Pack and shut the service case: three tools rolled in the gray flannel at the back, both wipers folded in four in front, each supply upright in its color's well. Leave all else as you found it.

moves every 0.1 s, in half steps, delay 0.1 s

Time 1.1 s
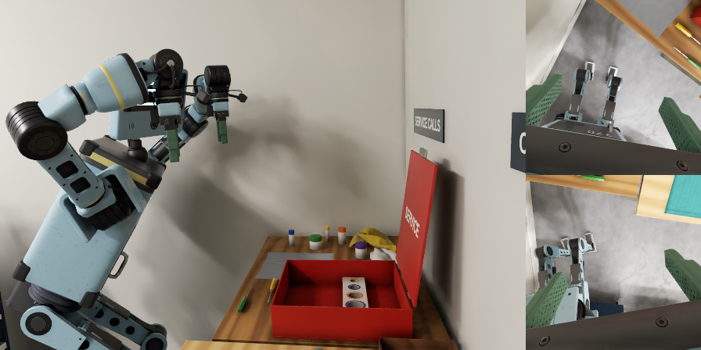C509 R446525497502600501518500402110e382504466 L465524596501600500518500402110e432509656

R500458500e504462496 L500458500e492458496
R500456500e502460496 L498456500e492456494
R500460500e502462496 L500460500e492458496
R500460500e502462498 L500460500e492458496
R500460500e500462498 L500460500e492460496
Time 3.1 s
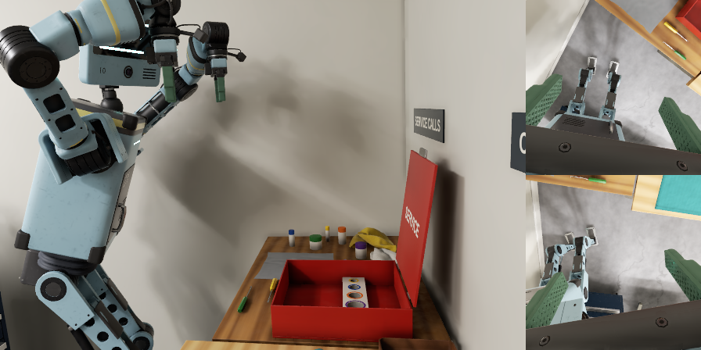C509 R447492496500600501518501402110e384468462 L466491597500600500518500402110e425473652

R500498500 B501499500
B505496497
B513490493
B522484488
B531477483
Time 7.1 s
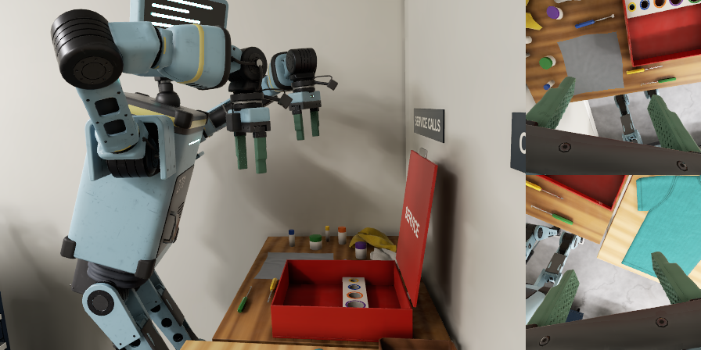C509 R494535469500600500547500412083e431473422 L533524550506600500441503420083e500487619

R520578541502474500500 L525564513502536496500e513532519
R518578541500474498496e563496522 L525564513502536496496e511532519
R512578543500472498500e565492526 L525566515502534496500e511536519
R505570546502472498496 L525562515500534496496e509534519
R493574548502474502500 L525576519502534498500e511544519
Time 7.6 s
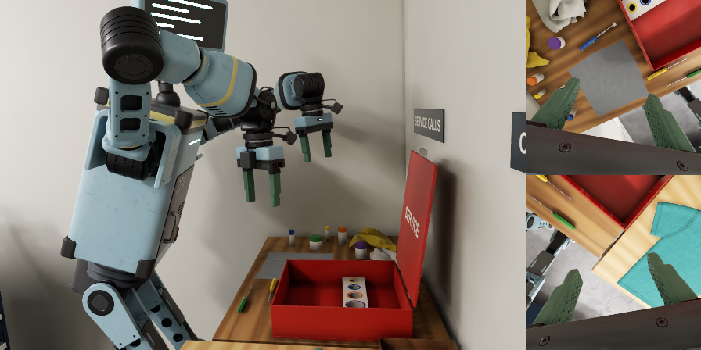C509 R498556481500600500568500427070e448472427 L541541554509600499418507443070e503496624

R487570551500474500495e567520520 L525570517502534496495e507538514
R483566553500472500500e571536514 L525570517502534494500
R479566553502472500496e572550508 L525572517504534496496
R479564553502474498500e572562508 L525570517504534496500
R479564555500474498496e577572514 L527570520502534494496
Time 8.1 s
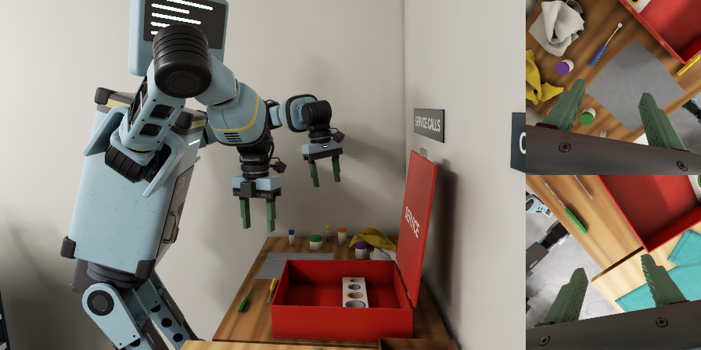C509 R494575495500600500585500447061e467479433 L547561559512599499404511472061e506507628

R477566555500474500500e577580520 L525576519502534496500
R479564555502474500496e571582526 L525572517504534496496
R477564553502474500500e566568540 L525570517504532496500e502522502
R479562549502474500500e559558549 L525566517502530494500e502536508
R482552543500478500500e548552543 L521556515502526494500
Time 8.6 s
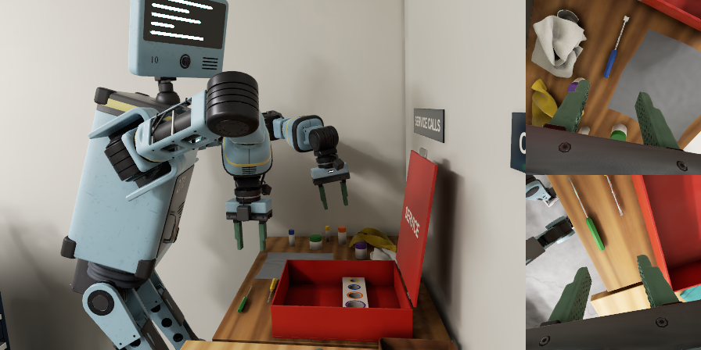C509 R488593510500600500595500469053e487498441 L555580564515599498401515504053e506516631

R486542535500484500497e535562528 L515548513502522498497
R493526524502490500500e517556511 L512528507500516498500
R493518512502492500500e506546498 L506522502500510498500
R498506506e500524496
L500502500
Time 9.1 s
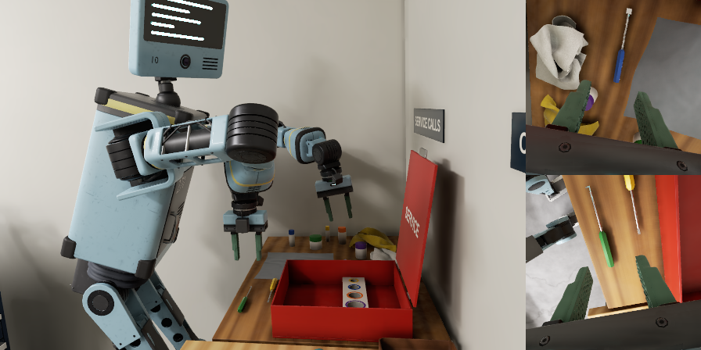C509 R485601517500600500598500481050e495512447 L558590566517598497403518519050e506523632

R500502500
hold
L500502500
R498506500 L500510502500500502500
R496514498498500500497 L502522502502498504497
R494524496 L506540502502498508500
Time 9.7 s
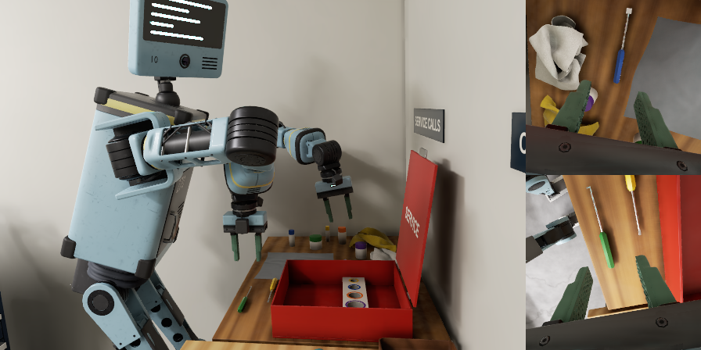C509 R485602517500600501598500481050e495514447 L558591566517599497403517519050e506524632

R490532495500500500497e502530498 L510554505501496510497
R488538493e500538494 L510564505501496510500
R488540493 L510568505503496510500
R490536491502500500500 L510568505503496510500
R494522494 L508562504501496510500
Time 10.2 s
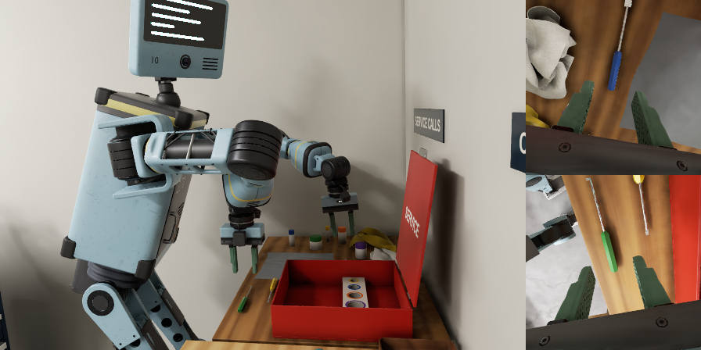C509 R483611515500600500598500481044e496521447 L560605567508600499402508516044e507533626

L504540502
R498500500500500500497 L502514502500500502497
hold
hold
hold
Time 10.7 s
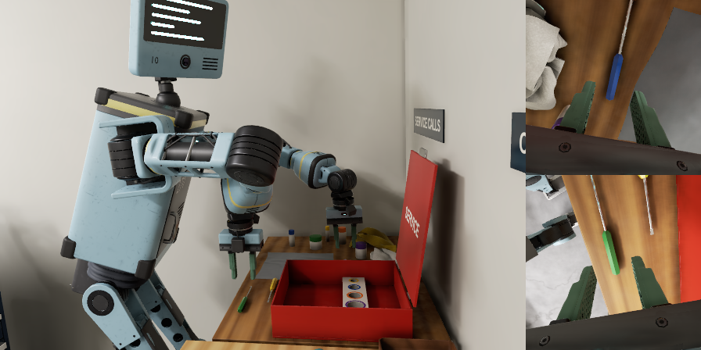C509 R482613514500600501598500481041e495523446 L561614568503600499401503515041e507539621

hold
R502492496 L500508500
R503484490 L500520500500498502496
R505470484 L500536502502498504500
R507458478498500500500 L502548502502498504500
R507456476 L502550500e494524472
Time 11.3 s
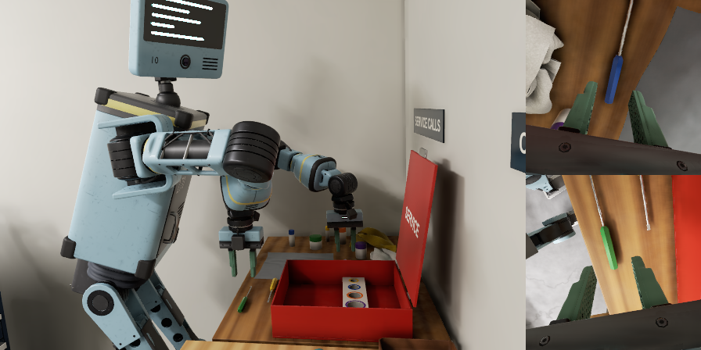C509 R483610512500600501598500481041e493520444 L561618568501600500401501514037e506542619

R505460478 L502548502500498502500
R505464480 L502538500
R505470482 L498534500
R505478486 L500522500
R503488490 L500514500
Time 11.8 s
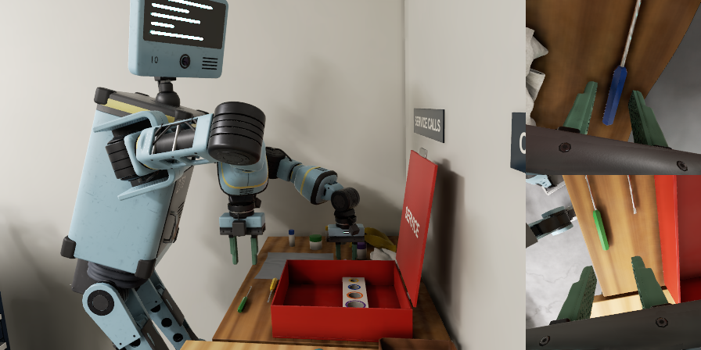C509 R484599507500600500598500481041e487511437 L562630569500600500401500513037e504548612

R500494496
L500502500
hold
hold
hold
R502500496498502500500
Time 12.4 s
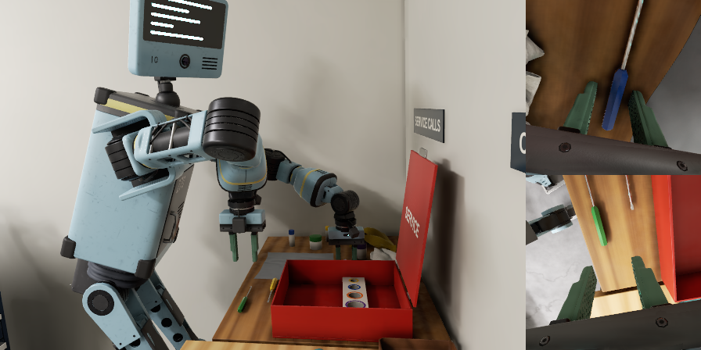C509 R484597506500600500598500481041e486509435 L562631569500600500401500513037e504549612

R505500490
R507500482498504498500
R509498474496506496500
R512498467494506496500e483486485
R514496461492508498500e481480485
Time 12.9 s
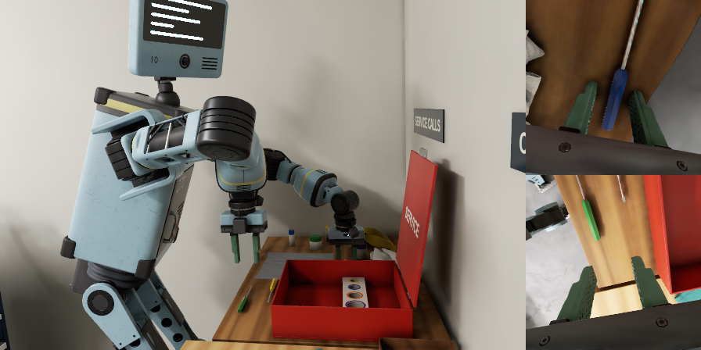C509 R486597501502600497597498477041e484509433 L562631569500600500401500513037e504549612

R516494457492510498500e475478479
R517494451492510496500e469478474
R515494445492512496500e464480470
R513492441492514496500e460482472
R512490437492514496500e454486467
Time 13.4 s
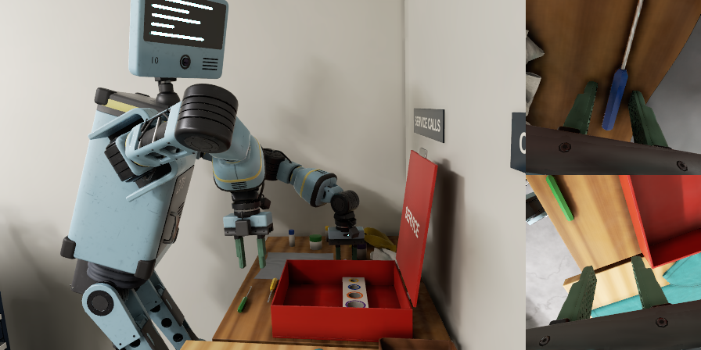C509 R490596488504599490594493468041e476504427 L562631569500600500401500513037e504549612

R508490434492516496500e448486467
R504492432492518496500e446488467
R500492434494518496500e442490469
R495494438496518498500e440498469
R491498441498518498500e436506466
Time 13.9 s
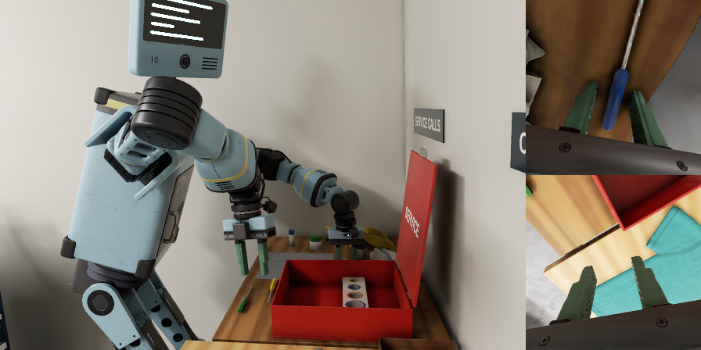C509 R491593470506599484588487454041e462501418 L562631569500600500401500513037e504549612

R489500445500518498500e436512470
R485504453502518498500e435518472
R482508461504518500500e435528472
R480512471508516500500e439538479
R479518483510514501500e441542479
